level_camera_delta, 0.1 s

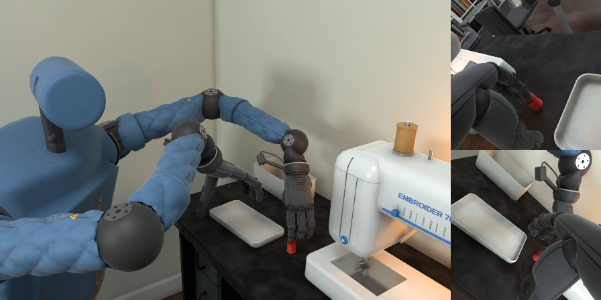R -1 485 852, 0 100 -1, 79 0 61, 96, tips 17 -26 116, 30 119 116, 6 120 117, -19 119 113. L 167 585 899, 1 100 -2, -4 2 100, 44, tips 17 -17 124, 27 -80 125, 6 -76 124, -15 -76 121. Camera 628, 0 38 93, 100 1 0

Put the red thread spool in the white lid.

R502501500500500500500t500500500i500500500m500500499r500499501 L497538506507500501502t500500500i500496501m500500500r500500500
